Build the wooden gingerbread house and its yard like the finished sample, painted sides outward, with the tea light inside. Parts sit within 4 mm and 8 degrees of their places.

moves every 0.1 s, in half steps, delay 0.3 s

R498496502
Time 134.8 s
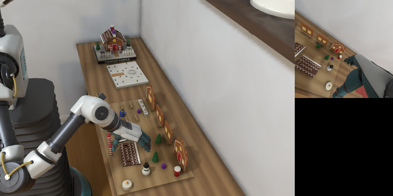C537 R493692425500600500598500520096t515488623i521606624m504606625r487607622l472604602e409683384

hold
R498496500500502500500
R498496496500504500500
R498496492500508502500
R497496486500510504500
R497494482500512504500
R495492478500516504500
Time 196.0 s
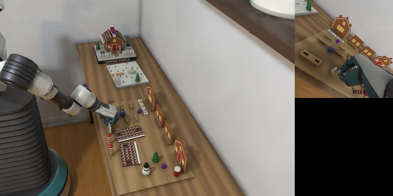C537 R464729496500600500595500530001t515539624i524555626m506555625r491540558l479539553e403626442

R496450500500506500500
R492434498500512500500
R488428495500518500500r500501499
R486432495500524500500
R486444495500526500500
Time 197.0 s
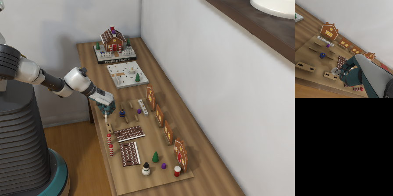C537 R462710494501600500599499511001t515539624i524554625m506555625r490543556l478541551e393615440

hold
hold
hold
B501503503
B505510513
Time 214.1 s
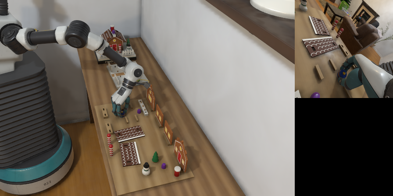C537 R478736523500600500432500426022t515528625i524565626m506565626r490540564l479539558e427640546

Ri499495499r500500497l500500498
Rt501513497l500500498
R496492500i499494498r500501497l500501498
R496486500l500501498
R494476500t501513496m500492497
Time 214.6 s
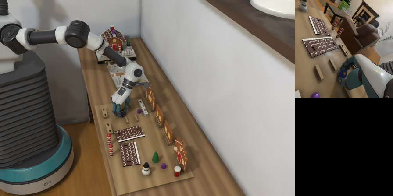C537 R478736523500600500432500426021t515528625i524565625m506565626r491540560l479540554e427640546

R494462500t501514496r499501499l500501499
R492454500
R492450500r499502499
R492456500500498500500
R494466500
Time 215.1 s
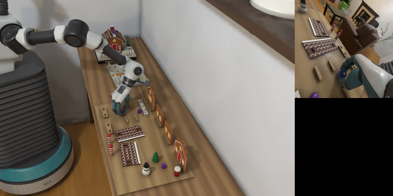C537 R478732523500600500432500426021t515529625i523564625m507565626r490541557l478541552e426638544

R494480502t501515496m499492497
R496488502
Ri499493499
hold
R496496500
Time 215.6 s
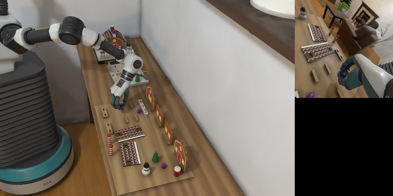C537 R477723523500600500433500426021t515529625i523564625m506565626r490543556l478542551e423633539

hold
B498499505
B495497513
B491495523
B488492532
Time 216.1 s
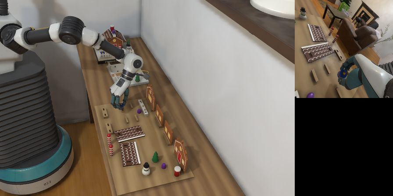C537 R477723523500600500433500426021t515529625i523564626m506565626r490543556l478542551e423633539

B485490541
B482488549
B479486557
B476484564
B474483570
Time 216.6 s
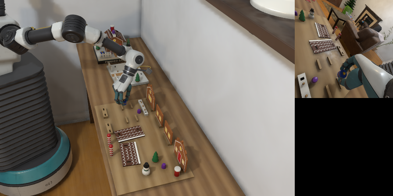C537 R481723533500600500440500420021t515529625i523564626m506565626r490543556l478542551e425633544

B473481575
B472480578
B470479582
B470479584
B470478584
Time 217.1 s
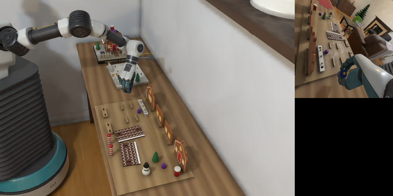C537 R485723560500600500461500408021t515529625i523564626m506565626r490543556l478542551e429633558

B470478583
B470479582
B471481579
B473482575
B475482570
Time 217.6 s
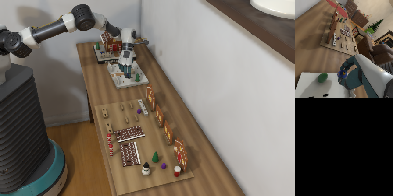C537 R482723596500600500491500400021t515529625i523564626m506565626r490543556l478542551e429633578

B477483564
B479486558
B481488550
B484490542
B488492533
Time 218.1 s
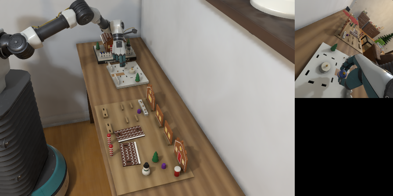C537 R469723628500600500520500402021t515529625i523564626m506565626r490543556l478542551e422633596

B492495523
B495497514
hold
hold
hold
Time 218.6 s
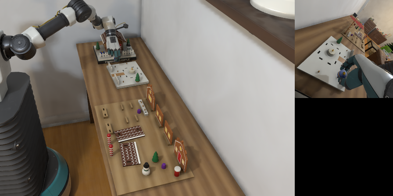C537 R460723640500600500531500405021t515529625i523564626m506565626r490543556l478542551e419633601

hold
R498502492500498500500
R497508486
R495516484500496500500
R493520484
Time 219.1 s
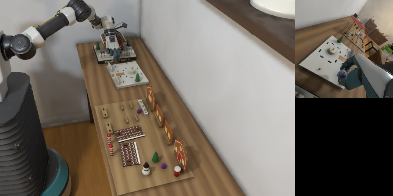C537 R460723641500600500532500405021t515529625i523564626m506565626r490543556l478542551e419633601

R495520486500498500500
R497518488500498500500
R498512492t500515496i499492497
R498506496
hold
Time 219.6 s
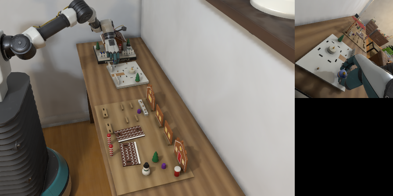C537 R459728638500600500534500406021t515529625i523564626m506565626r490543556l478542551e421634600

hold
hold
hold
hold
R498496496
hold
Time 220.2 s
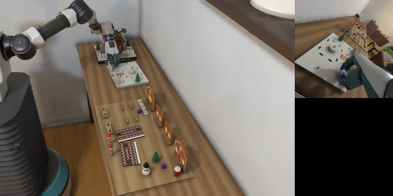C537 R459730637500600500535500406021t514529625i524564625m506565626r490543556l478542551e421635600

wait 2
R498498496500500502500
R498500496
R498502498
R498502498
R498502496
R498502496t502515496i499493498
R498504496
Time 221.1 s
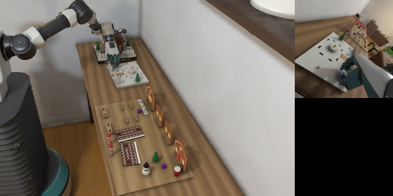C537 R459731637499600499535500406021t514529625i524564625m506565626r490543556l478542551e421636600

R498506496
R498506496
R498504496
hold
hold
